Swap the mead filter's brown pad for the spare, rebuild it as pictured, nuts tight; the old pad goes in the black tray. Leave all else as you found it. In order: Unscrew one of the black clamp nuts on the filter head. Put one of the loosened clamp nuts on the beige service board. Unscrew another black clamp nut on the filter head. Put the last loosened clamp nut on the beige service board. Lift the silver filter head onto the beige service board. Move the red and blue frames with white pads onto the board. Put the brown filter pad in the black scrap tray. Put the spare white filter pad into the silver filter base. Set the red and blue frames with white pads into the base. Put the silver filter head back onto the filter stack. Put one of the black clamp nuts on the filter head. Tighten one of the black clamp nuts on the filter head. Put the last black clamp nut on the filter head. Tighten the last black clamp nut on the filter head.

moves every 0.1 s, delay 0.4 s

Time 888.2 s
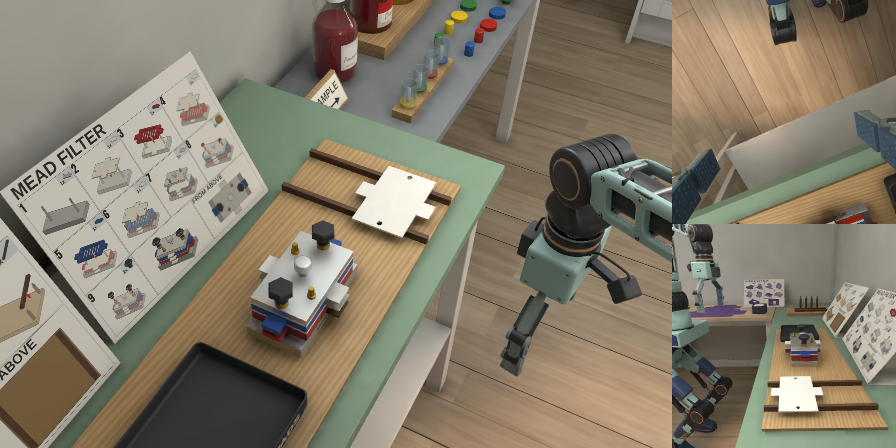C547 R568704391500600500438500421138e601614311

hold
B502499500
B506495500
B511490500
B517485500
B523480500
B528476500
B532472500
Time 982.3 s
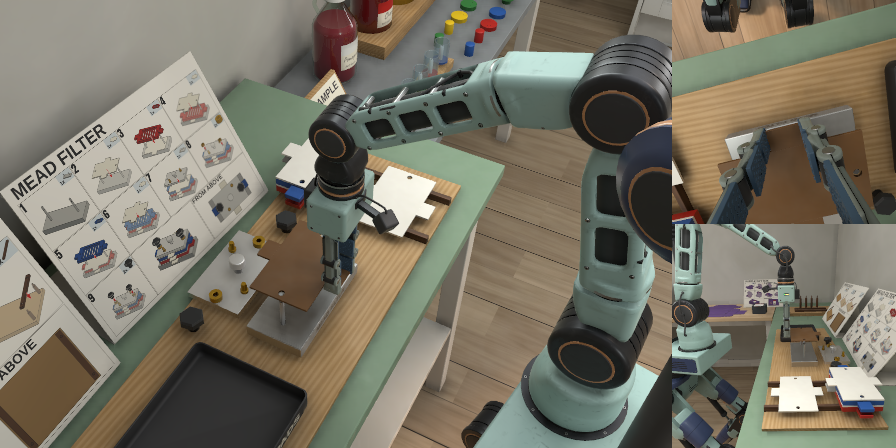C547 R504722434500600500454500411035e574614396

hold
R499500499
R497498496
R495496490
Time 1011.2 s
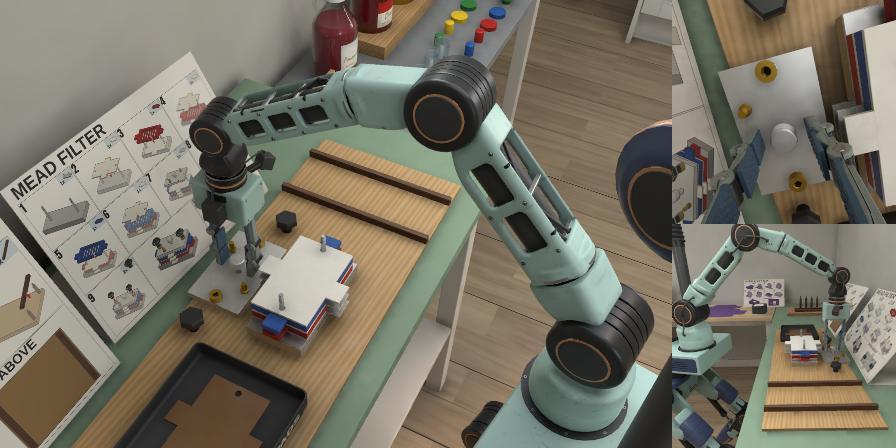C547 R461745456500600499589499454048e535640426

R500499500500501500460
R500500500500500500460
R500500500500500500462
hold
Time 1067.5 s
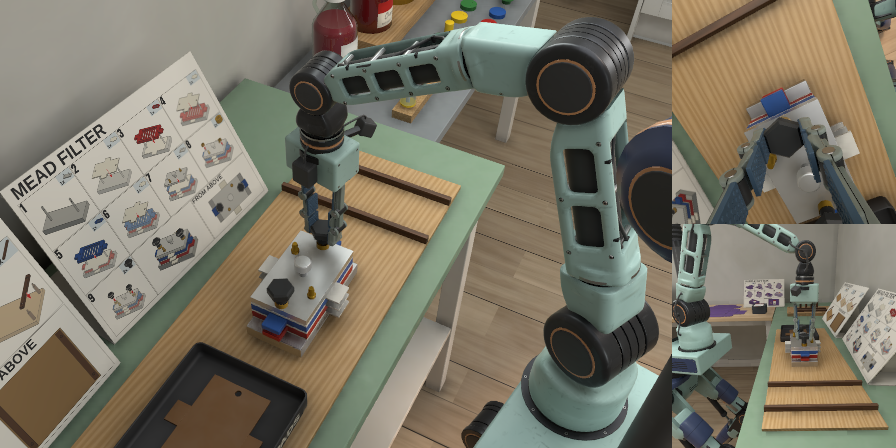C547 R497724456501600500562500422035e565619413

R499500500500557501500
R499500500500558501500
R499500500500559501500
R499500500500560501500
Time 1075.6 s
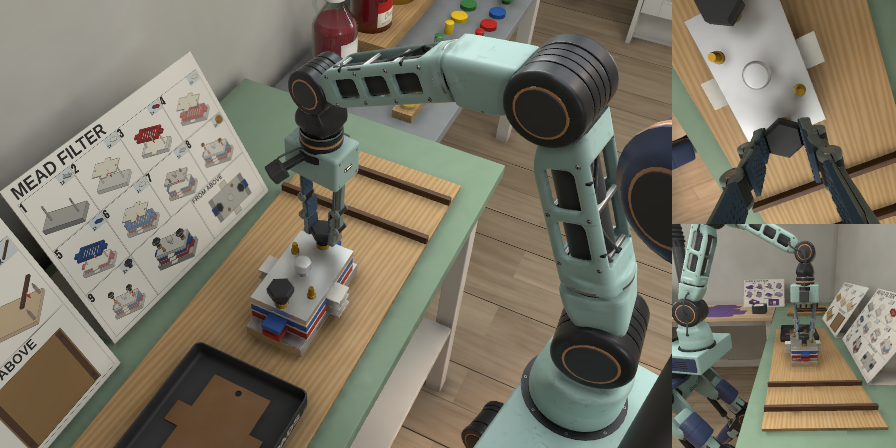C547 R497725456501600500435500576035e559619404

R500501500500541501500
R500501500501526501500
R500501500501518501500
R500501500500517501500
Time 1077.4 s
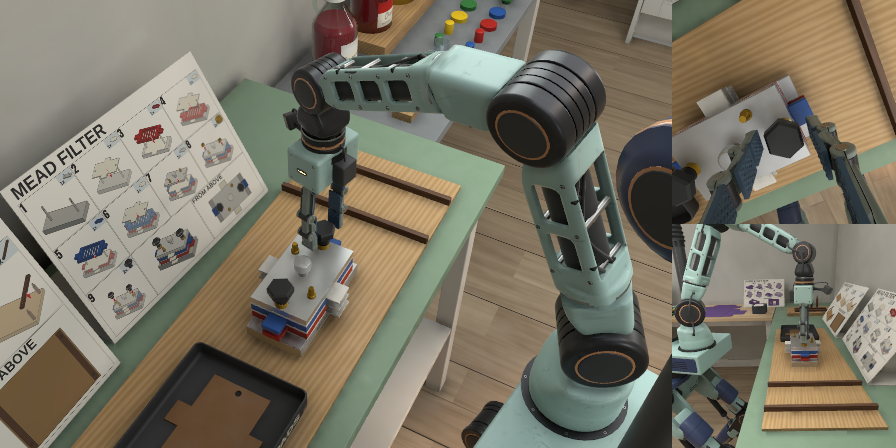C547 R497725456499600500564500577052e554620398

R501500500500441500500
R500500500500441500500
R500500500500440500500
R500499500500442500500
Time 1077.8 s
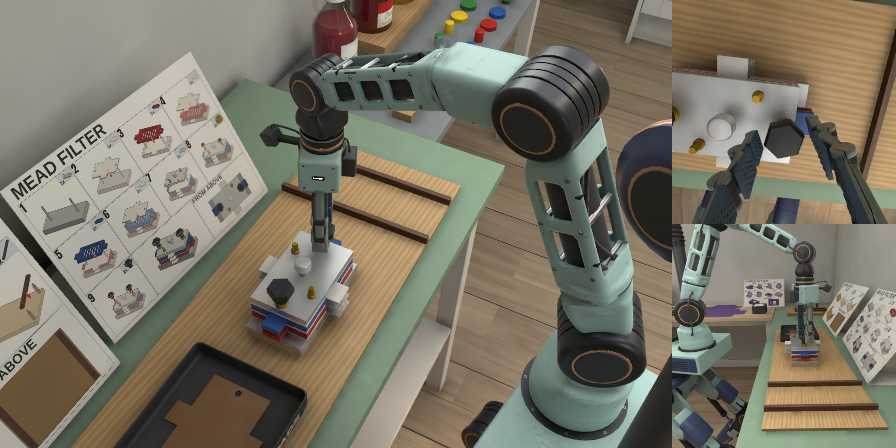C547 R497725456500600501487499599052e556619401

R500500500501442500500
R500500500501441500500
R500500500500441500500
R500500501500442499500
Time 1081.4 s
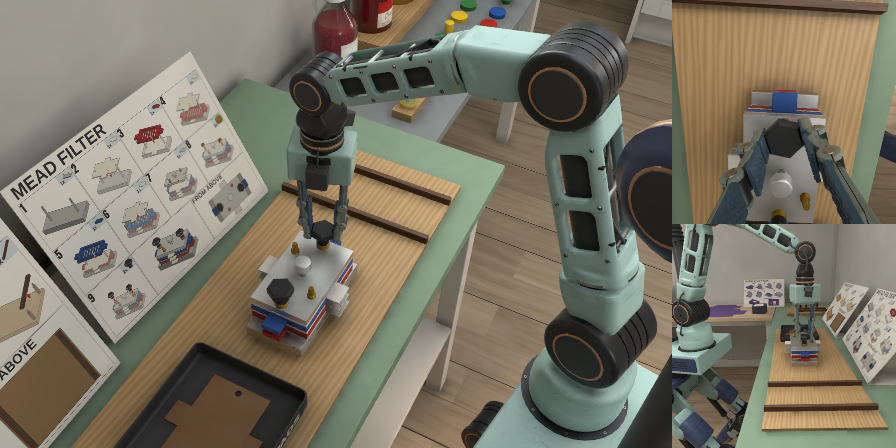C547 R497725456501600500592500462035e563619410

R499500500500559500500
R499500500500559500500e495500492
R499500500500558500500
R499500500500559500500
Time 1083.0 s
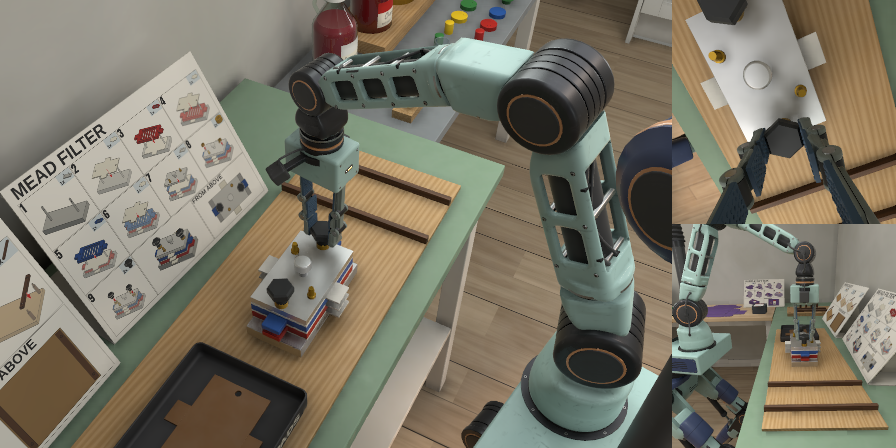C547 R497725456500600500434500575035e557619402

R500501500500559500500
R500501500500555500517
R500501500500534500500
hold
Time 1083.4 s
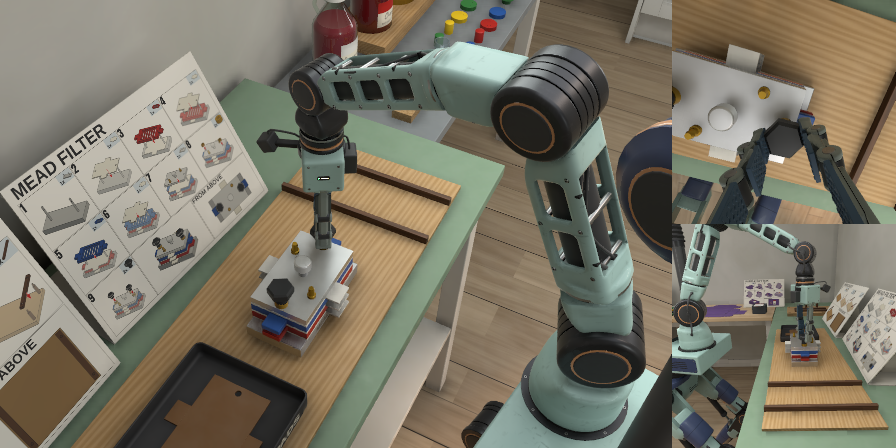C547 R497725456500600500516500599035e555620400

hold
R500500500500500500500
hold
hold
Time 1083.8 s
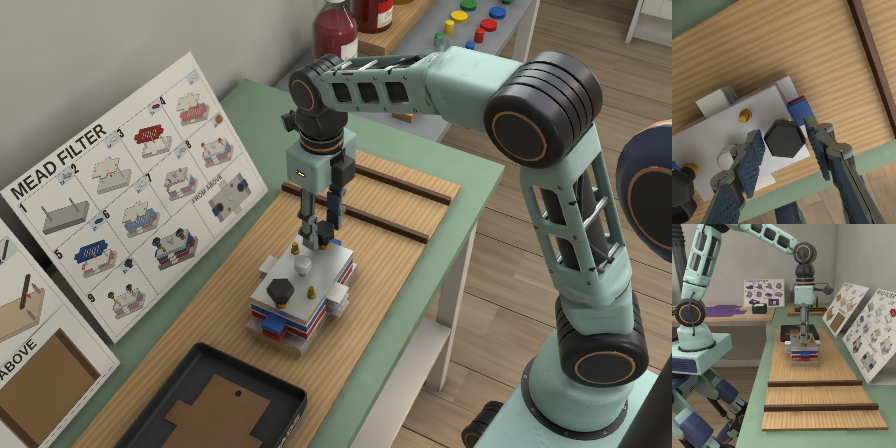C547 R497725456500600500564499577052e553620398

R500500500500475500500
R500499500500450500500
R501499500500441500500
R500500500500441500500
R500500500500441500500
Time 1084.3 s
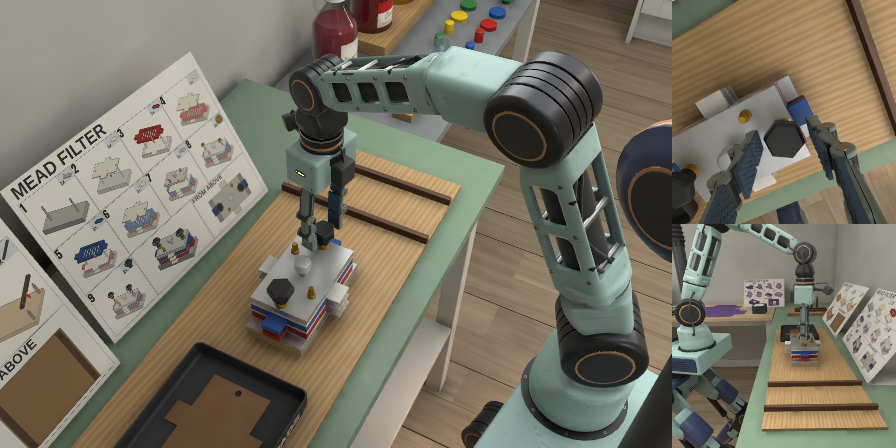C547 R497725456500600500552500585052e554620399

R500500500500441500500
R500500500500441500500
R500500500500441500500
R500500500500442500500
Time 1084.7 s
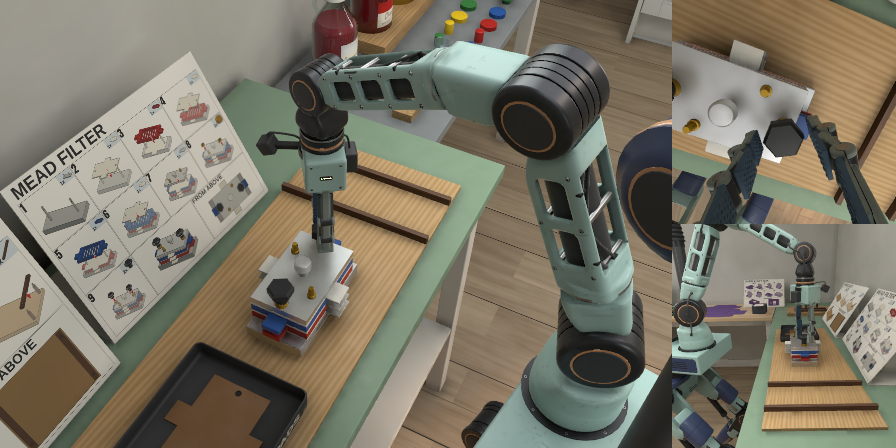C547 R497725456500600500466500594052e556620401

R500500500500441500500
R500500500500442500500
R500500500500442500500
R500500500500442500500
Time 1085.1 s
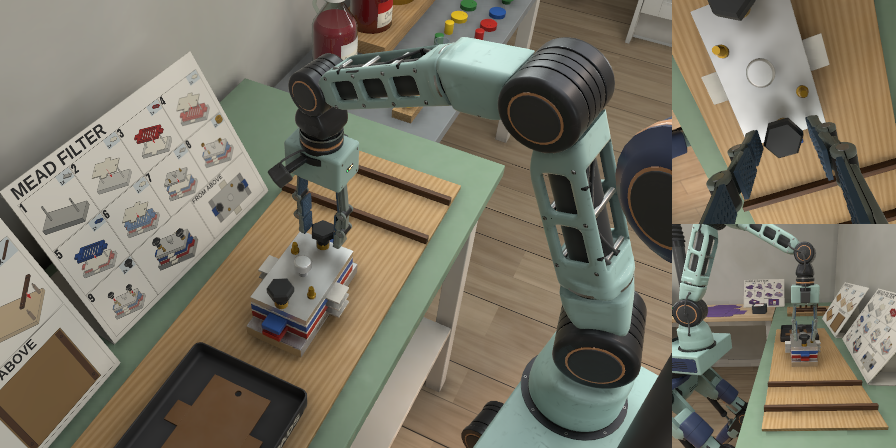C547 R497725456500600500405500531052e558619404

R500500500500442500500
R500500500500441500500
R500500500500442500500
R500500500500442500500
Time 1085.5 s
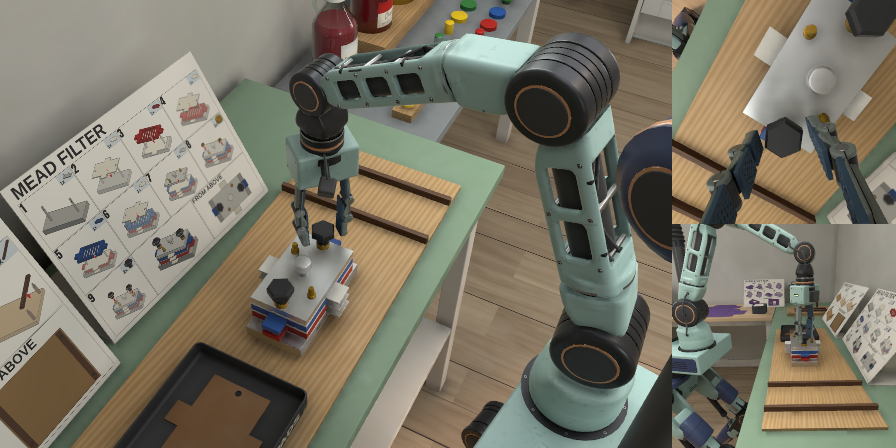C547 R497725456500600500416500446052e560619406

R500500500501442500500
R500500500501442500500
R500500500500442500500
R501500501500442500500
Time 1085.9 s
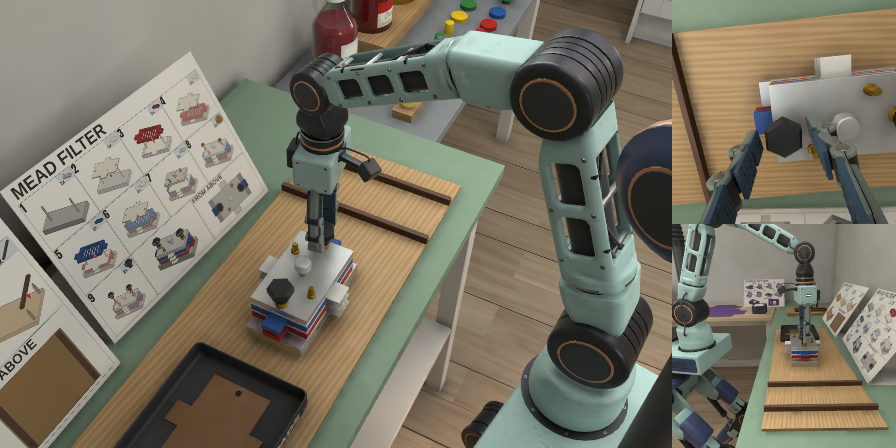C547 R497725456500600500491500400052e561619408

R500500501500442500500
R500500500501442500500
R500500500501445500460
R500500500500466500460
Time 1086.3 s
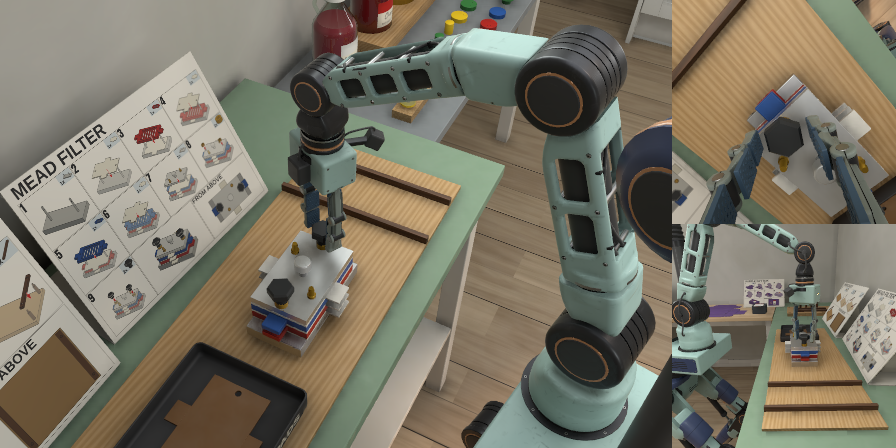C547 R497725456500600500572500431052e563619410

R500500500500489500460
R500500500500499500460
hold
hold
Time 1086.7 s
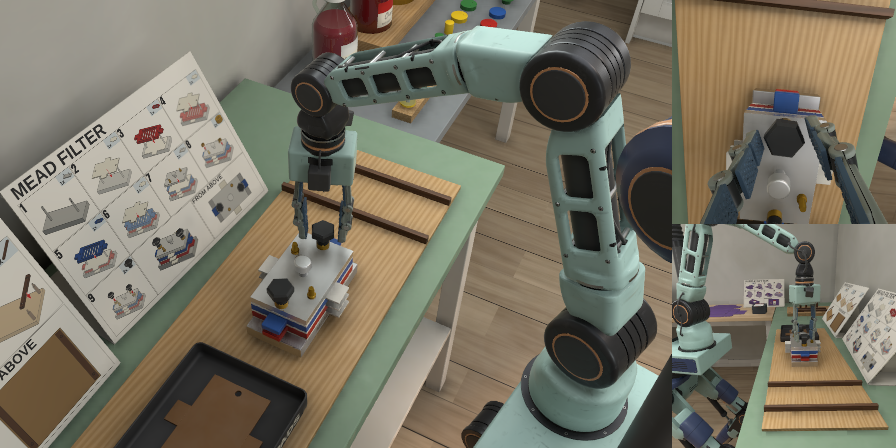C547 R497725456500600500600500497041e564619411

R500500500500504500500
R500500500500525500500
R500500500500547500500
R500500500500557500500
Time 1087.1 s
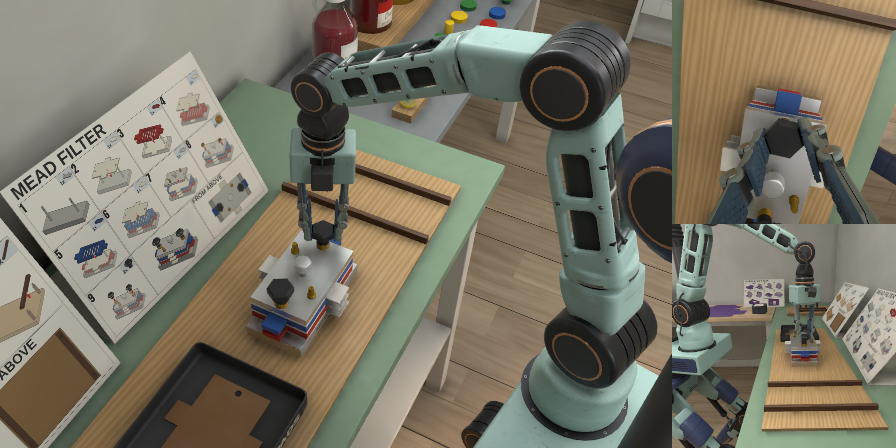C547 R497725456500600500600500498035e564619411

R499500500499558500500
R499500500499559500500
R499500500499558501500
R499500500499558501500
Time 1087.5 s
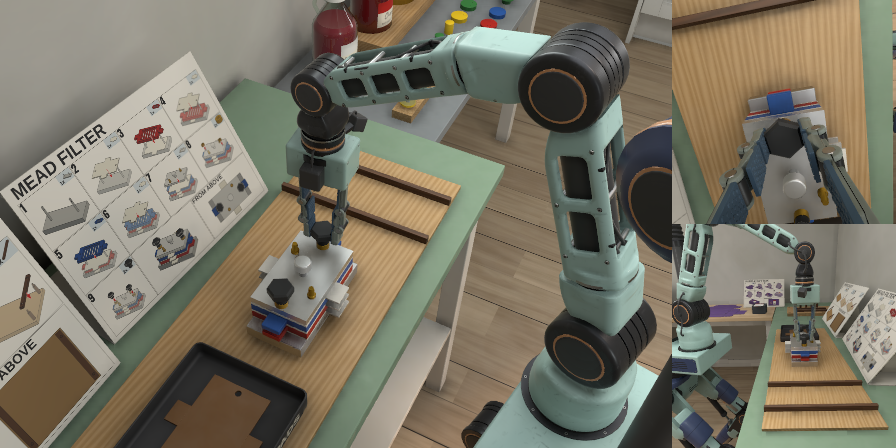C547 R497725456500600501582500443035e563619410

R499500500499559501500
R499500500499559501500e495500493
R499500501499560501500
R499500501499559501500
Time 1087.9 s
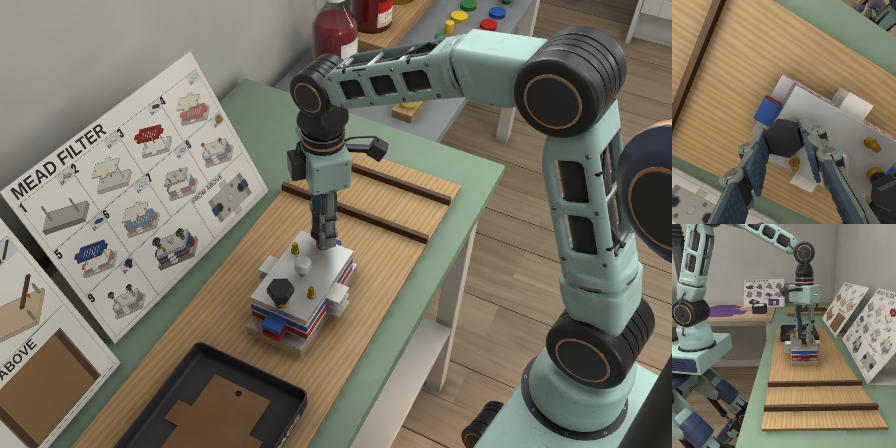C547 R497725456500600501506501400035e562619408

R499500501500559501500
R499500501500560502500
R499500501500558502500
R500500501500559502500
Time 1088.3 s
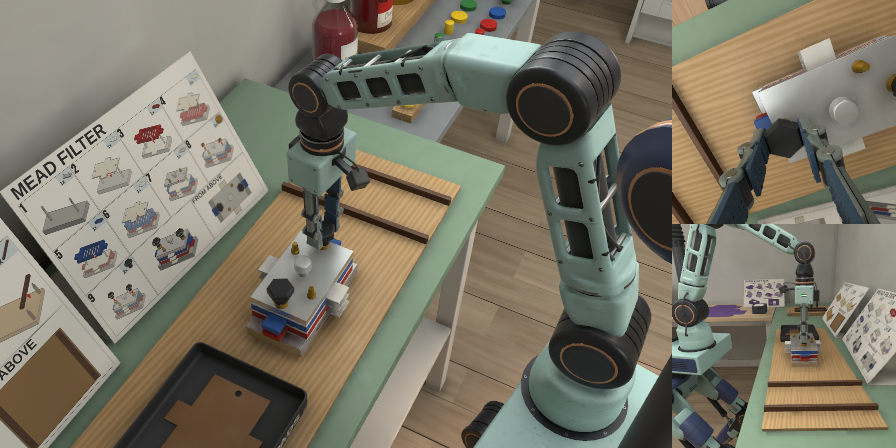C547 R497725456501600501426501432035e559619405

R500500501500559502500
R500500501500560501500
R500501501500560501500
R500501501500561501500
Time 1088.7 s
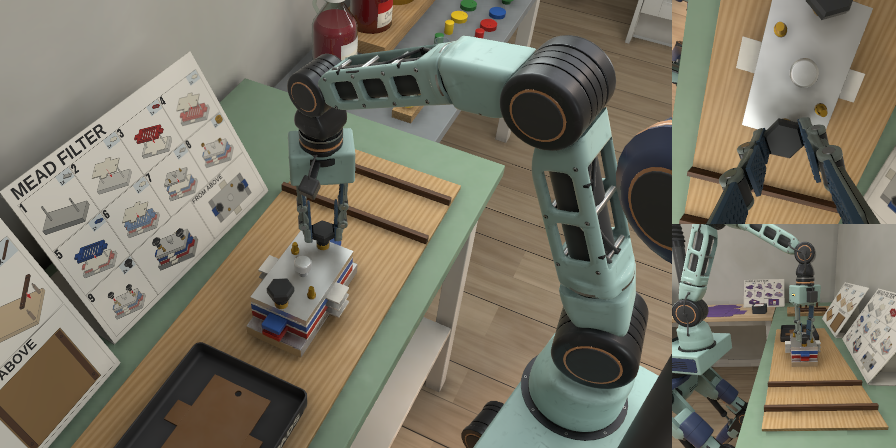C547 R497725456501600500401501515035e558619404

R499501500500563500500
R499500500500562500500
R500500500500561500500
R500500500500562500500
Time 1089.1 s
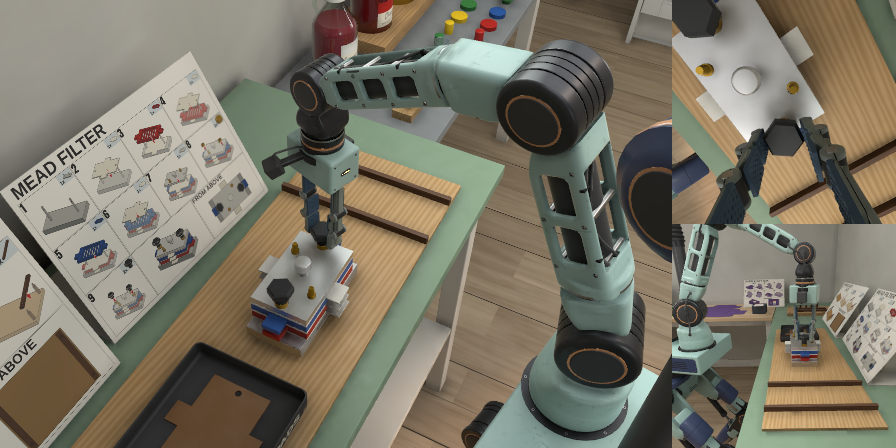C547 R497725456500600500449500586041e557619402

R500500500500557500500
R500500500500537500500
R501500500500514500500
hold
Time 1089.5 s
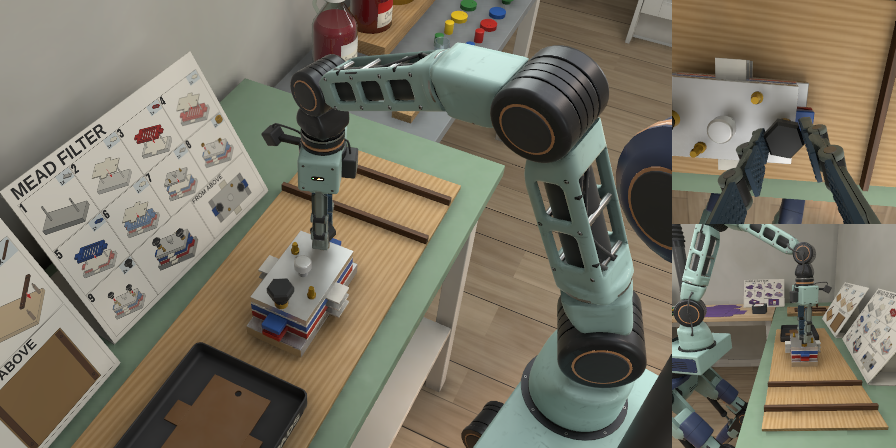C547 R497725456500600500535500594040e555620399

hold
hold
hold
hold
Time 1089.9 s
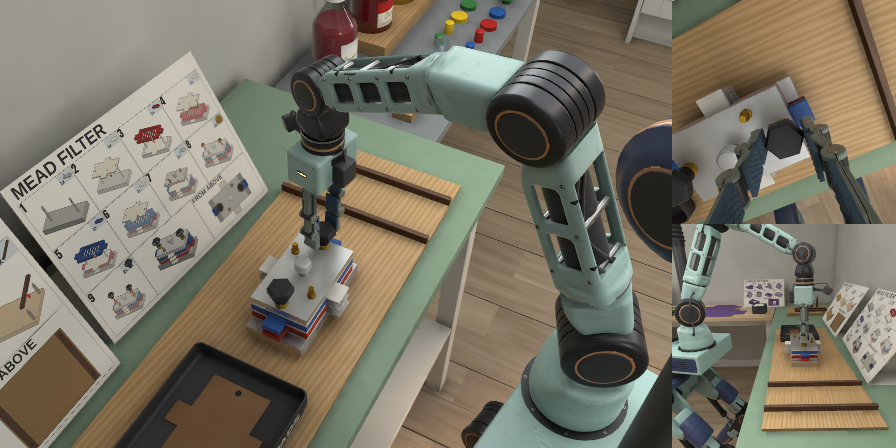C547 R497725456499600501562500578040e554620398

hold
R501500500500502500512
hold
hold
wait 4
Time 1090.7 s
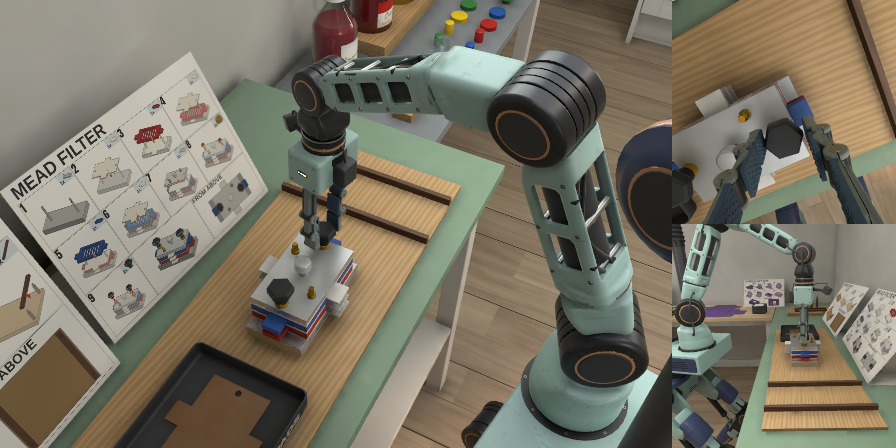C547 R498726456500600501564500577052e554620398

hold
R499500500
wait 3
R500493500
R501484499500499500500
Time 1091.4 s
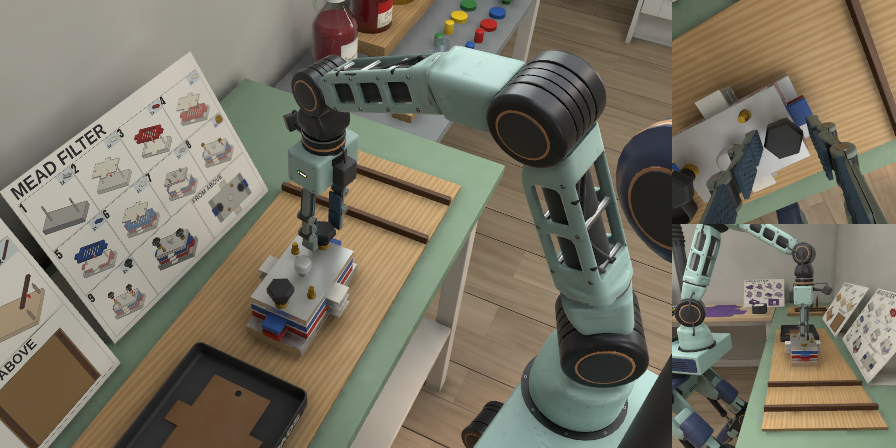C547 R497725456500600501564500577052e554620398

R504472498500496500500
R507464496500492500500
R518466491500481499500
R528472485500470499500
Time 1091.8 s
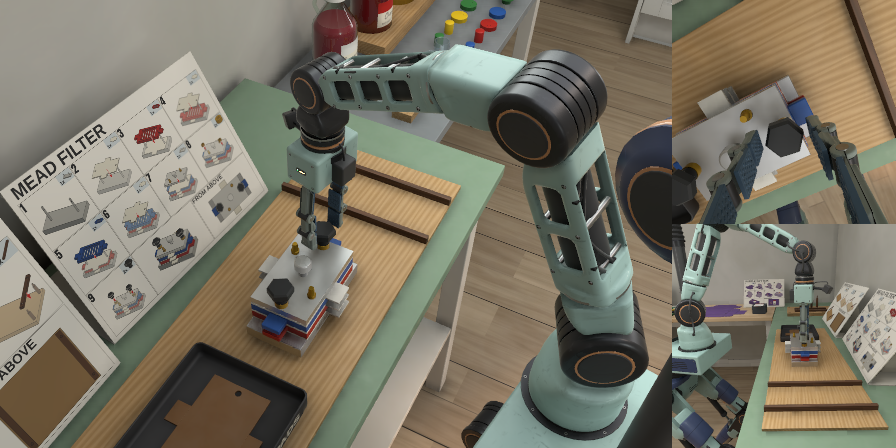C547 R497722456500600501563500577052e556619398

R535475482500462500500
R538477481500460500500
R537479481500461499500
R532483484500466499500
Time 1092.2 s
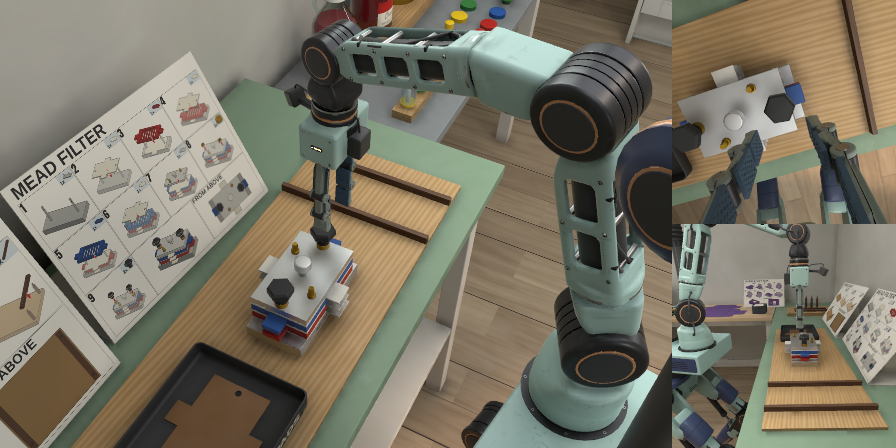C547 R505708452500600501539499592052e570615396

R521489489499476498500e528501501
R513493493499486498500e516501503
R506497497499493499500e506501501
hold
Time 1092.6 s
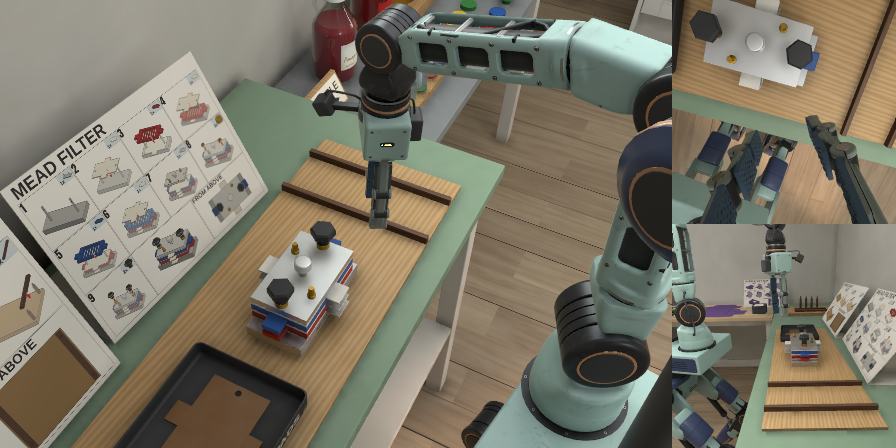C547 R520698444499600501483498598052e592613393

hold
hold
hold
hold
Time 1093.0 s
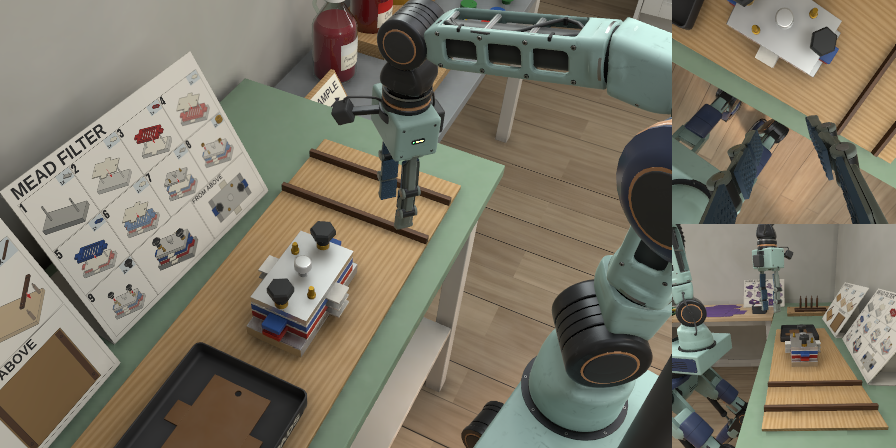C547 R524697443500600500469499595052e597614394

hold
hold
hold
hold
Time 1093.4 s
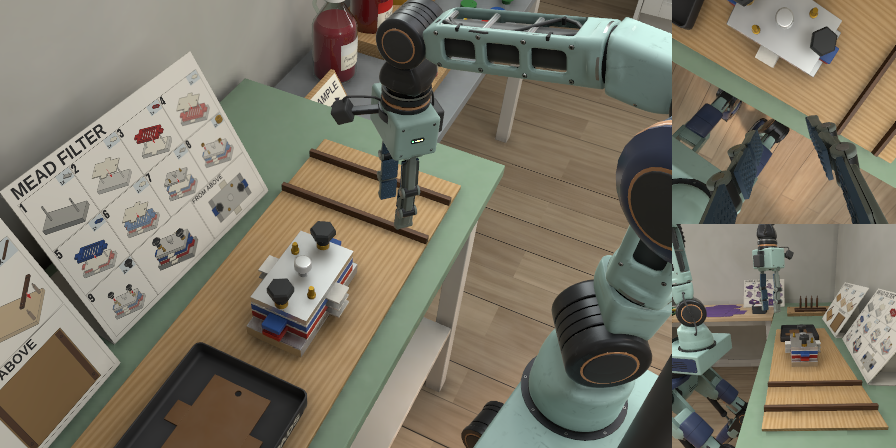C547 R524697443500600500469500595052e596614394

hold
hold
hold
hold
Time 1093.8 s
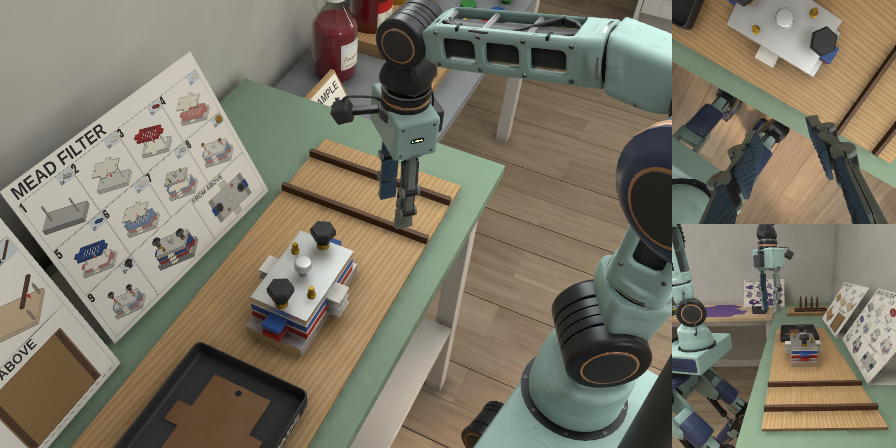C547 R524697443500600500469500595052e596614394

done
